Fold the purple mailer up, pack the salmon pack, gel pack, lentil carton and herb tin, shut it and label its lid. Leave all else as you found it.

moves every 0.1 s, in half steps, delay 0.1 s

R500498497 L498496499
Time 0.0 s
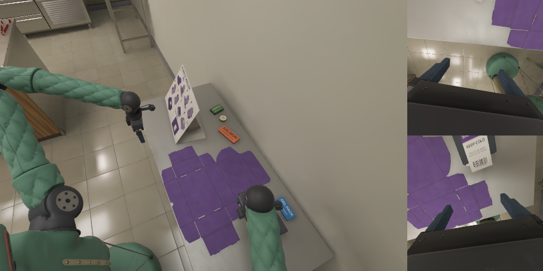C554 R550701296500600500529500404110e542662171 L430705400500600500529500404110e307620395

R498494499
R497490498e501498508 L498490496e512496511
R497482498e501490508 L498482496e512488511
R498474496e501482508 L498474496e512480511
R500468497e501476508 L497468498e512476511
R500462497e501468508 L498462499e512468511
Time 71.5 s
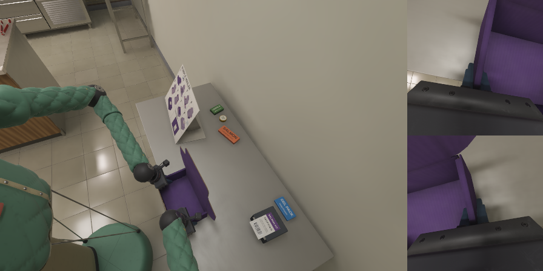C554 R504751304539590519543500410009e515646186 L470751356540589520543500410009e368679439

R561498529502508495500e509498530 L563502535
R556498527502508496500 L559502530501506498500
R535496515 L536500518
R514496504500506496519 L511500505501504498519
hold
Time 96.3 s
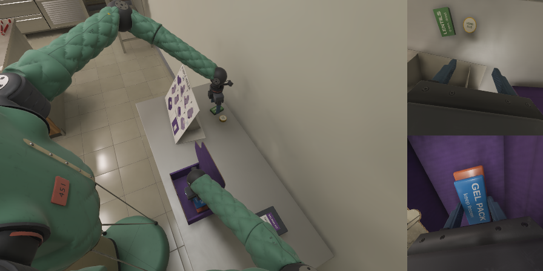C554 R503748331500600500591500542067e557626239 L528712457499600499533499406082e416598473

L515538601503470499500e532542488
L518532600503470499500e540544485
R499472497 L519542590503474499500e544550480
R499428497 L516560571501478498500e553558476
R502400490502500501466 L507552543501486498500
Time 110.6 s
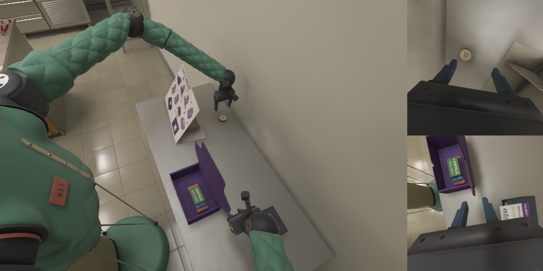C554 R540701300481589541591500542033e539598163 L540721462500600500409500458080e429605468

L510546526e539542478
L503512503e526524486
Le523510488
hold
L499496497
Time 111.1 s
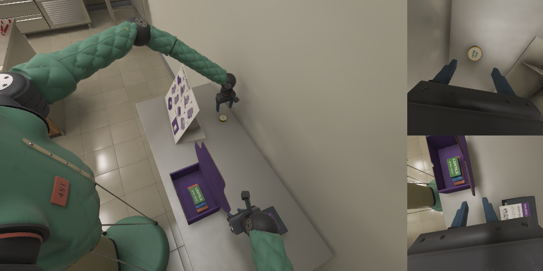C554 R540700300481589541591500542033e539598162 L542729467500600500409500458080e432608467

hold
hold
L500498500
L499498497
hold
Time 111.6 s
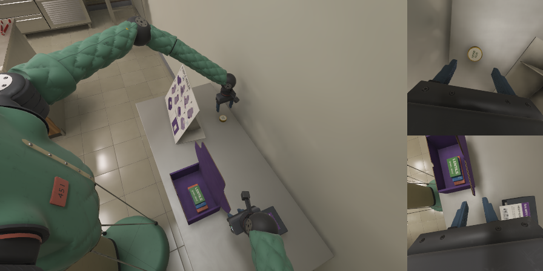C554 R540701300481589541591500542033e539598163 L543730467500600500409500458080e433608466

hold
hold
hold
L500536500
L502576501
L503592499
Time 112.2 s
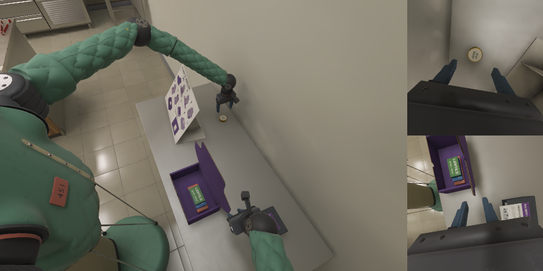C554 R540700299481589541591500542033e539598163 L543738467500600500409500458080e435614464

L502580501500500500500e544564465
L498562499
L496540498
L496518500
hold
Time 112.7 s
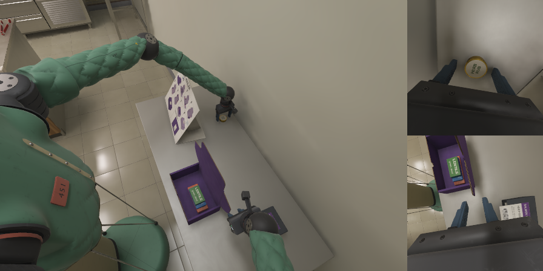C554 R540701300481589541591500542033e539598162 L544754467500600500409500458080e439624461

hold
L498498499500500500460
L498498499500500500460
L498496499500500500460
L496496498500500500460
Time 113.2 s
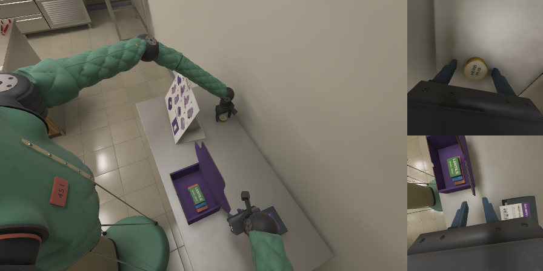C554 R540701300481589541591500542033e539598163 L544754467500600500409500458052e440624460

L496496498500500500460
L498496499500500500490
L498490499500500500490
L498464499500500500490
L497432501e500472504
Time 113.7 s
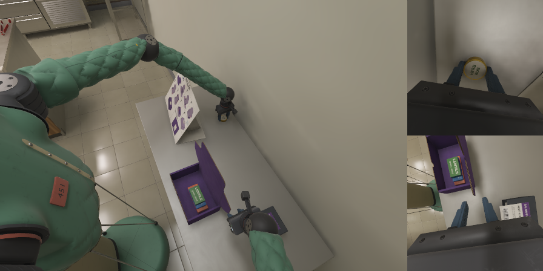C554 R540700300481589541591500542033e539598163 L544752467500600500409499458048e438622461

L497416501e497460507
L496416500e495462506
L498416499e496466505
L497420501e498472504
L498450499
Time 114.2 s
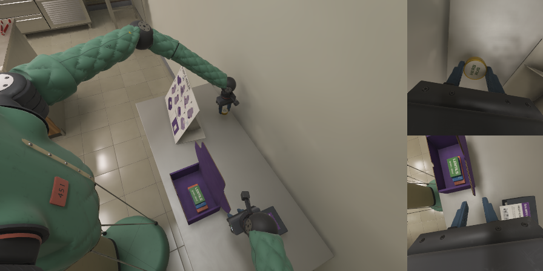C554 R540700300481589541591500542033e539598163 L544731467500600500409500458048e433608466

hold
hold
hold
hold
hold
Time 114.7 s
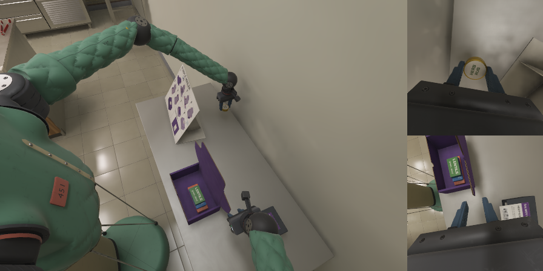C554 R540701300481589541591500542033e539598163 L544727467499600500409499458048e433608466

L496494500
L496492500
hold
hold
hold
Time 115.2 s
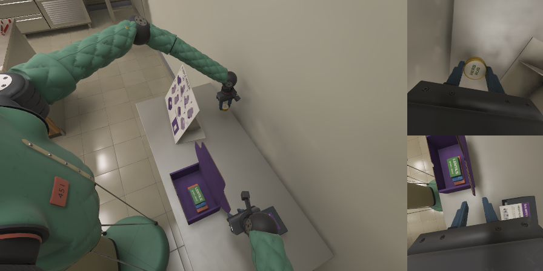C554 R540700300481589541591500542033e539598163 L543727467500600500409500458048e432607467

L486480458
L474462416
L468452402e502470501
L467452404500500500500e507468499
L464456405
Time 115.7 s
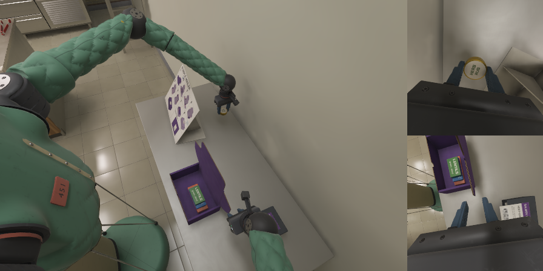C554 R540700300481589541591500542033e538598162 L538718448500600500409500458048e428599469

L460458405
L454460413
L445462413e495482502
L432470418e489480504
L423476423e484486506
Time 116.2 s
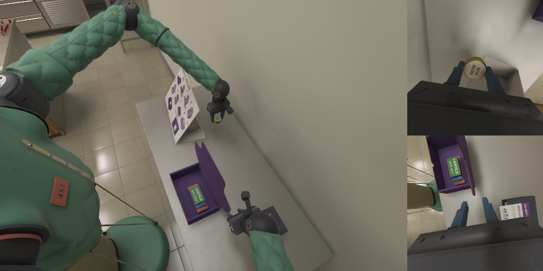C554 R540700300481589541591500542033e539598163 L525708423500600500409500458048e423592471

L416486433e479496508
L408492436e476498509
L407502444e476504509
L405510444e468532512
L407516443e466552513
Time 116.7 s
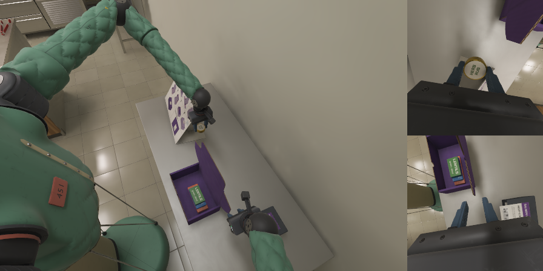C554 R540701300481589541591500542033e539598163 L501708406500600500409500458048e412592474

L411520440
L423522432
L433526419
L454524407e559528481
L477522400e584530470
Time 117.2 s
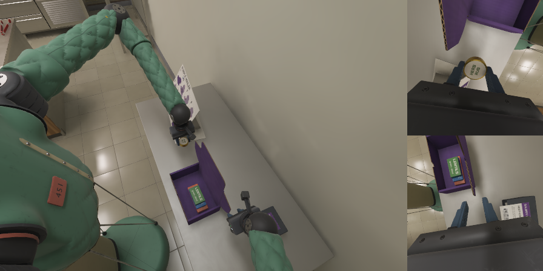C554 R540700300481589541591500542033e539598163 L482714386500600500409500458048e414602474

L500518394e601530460
L517514394
L530516400
L536520406
L532538429e585540444
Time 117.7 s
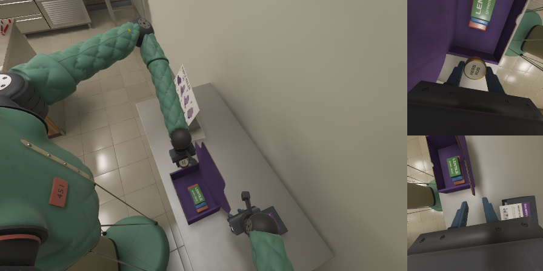C554 R540701300481589541591500542033e539598163 L488720358499600500409500458048e441611462

L523560455e559544457
L514576484e530552472
L505584502e514556480
L499578513e501552487
L496574514e500546489
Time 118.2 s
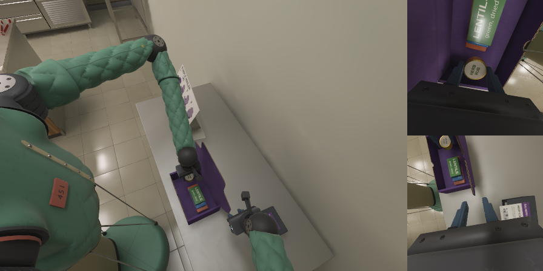C554 R540700300481589541591500542033e539598163 L492740353499600500409500458048e449624454

L495566511e504540486
L497552507
L498530504
L497514501501500498514
hold
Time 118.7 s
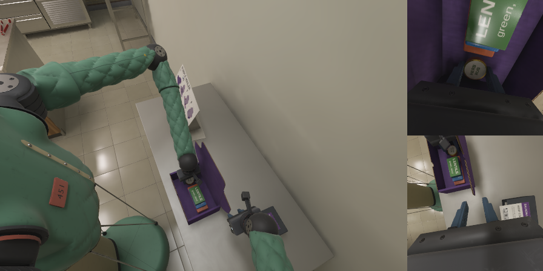C554 R540701299481589541591500542033e539598163 L492753355500600500409500458048e449631453

L497498501
hold
L497490501
L497452501
L497408501e497446516
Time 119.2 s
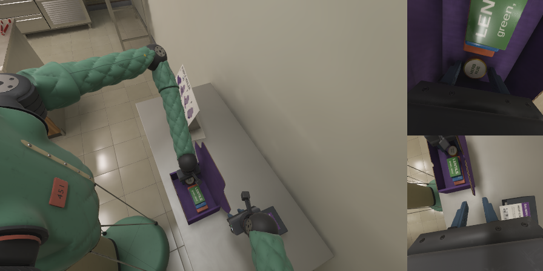C554 R540701300481589541591500542033e539598163 L492749355500600500409501458062e448629454

L497390501499500502500e496434518
L496390505499500502478e492434518
L493392516e480432524
L489394528e466430531
L485400537499500502500e456432533
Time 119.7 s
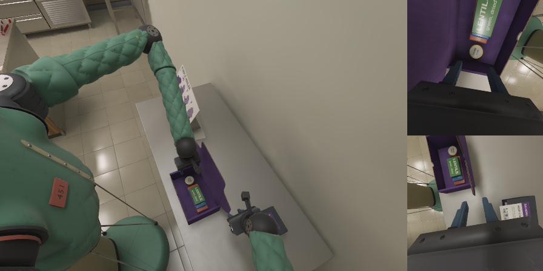C554 R540700299481589541591500542033e539598163 L491719358500600500409500458040e442610461

L484398541
L484396541
L489400543e450434523
L512408547e457442518
L539422549499500502500e472458509
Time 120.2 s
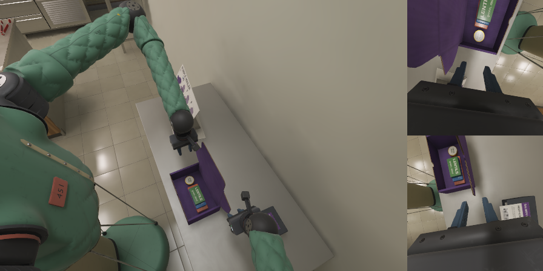C554 R540700300481589541591500542033e539598163 L490692370500600500409500458040e427592469

L568450548e499470497
L582470546
L556486527
L516496509
hold
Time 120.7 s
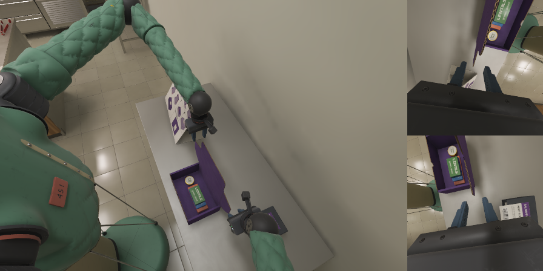C554 R540701300481589541591500542033e539598163 L505685379499600499409498458040e427587469

hold
hold
hold
L499500502
L499502502
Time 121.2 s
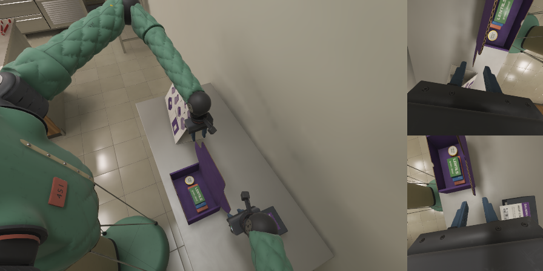C554 R540700299481589541591500542033e539598163 L504685379499600499409499458040e427587469

hold
hold
hold
L497498501
R499498502 L501498503 B499500500
R505498504 L505498504 B497500500
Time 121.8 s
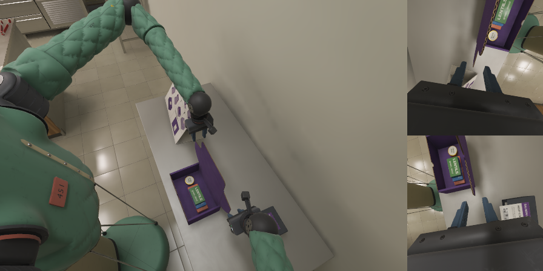C554 R540700299481589541591500542033e539598163 L504685379499600499409499458040e427587469

R506496505 L506498505 B495500500
R508496506 L506496505 B493501500
R512496508 L510496507 B491501499
R513496510 L514496508 B490501499
R517496510 L517498510 B489501500
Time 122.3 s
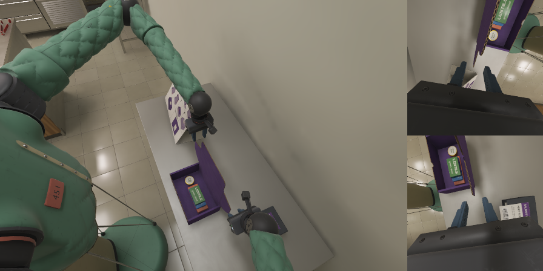C554 R540700300481589541591500542033e536598163 L504685379499600499409498458040e424587467

R521498512 L519498511 B488500499
R523498513 L523498513 B487500499
R523498513 L524496511 B486501500
R525498513 L523498512500498500500 B485501499
R525496513e515500531 L522498514e519500491 B484501499
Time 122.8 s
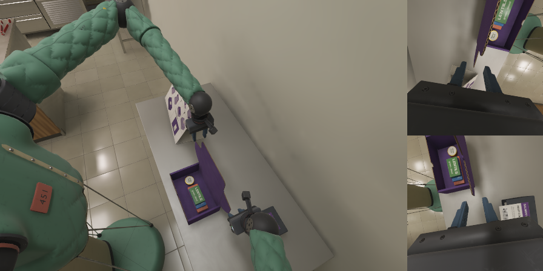C554 R541701300481589541591500542033e531599163 L505685379498600499410498457040e420588463

R525496513 L525496513 B484502499
R527496514 L527496514 B484502499
R527498514500498500500 L525498513 B484501499
R528498515 L527498514 B484501499
R525496513 L526498511 B484501499
